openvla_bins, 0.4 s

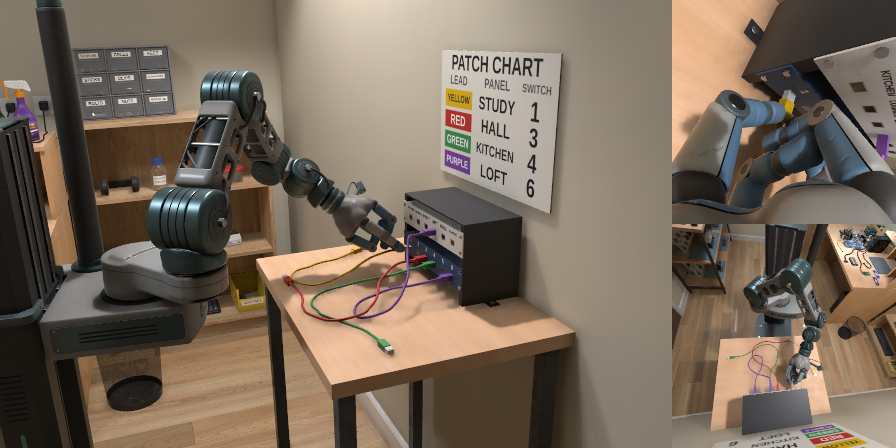R 135 48 1369, 81 57 10, 10 3 -99, 7, tips 0 -11 154, -15 0 129, 0 15 159, 23 0 97. Base. Camera 1372, -4 -95 -30

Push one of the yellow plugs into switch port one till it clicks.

130 128 128 128 128 128 0 128 128 128 128 128 128 128 128 128 128 128 128 128 128 128
